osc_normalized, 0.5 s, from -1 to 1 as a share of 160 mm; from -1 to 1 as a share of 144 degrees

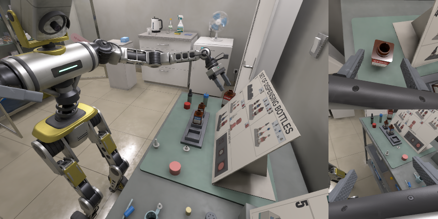R 281 -205 343, 34 78 -52, 93 -20 31, 110. L 611 524 128, 70 -17 -70, -23 -97 0, 72. Camera 700 -344 525, -39 73 -56, 88 47 0

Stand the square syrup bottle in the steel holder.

[0.000, 0.000, 0.000, 0.000, 0.000, 0.000, -1.00, 0.161, -0.044, -0.230, 0.000, 0.000, 0.000, -0.32]
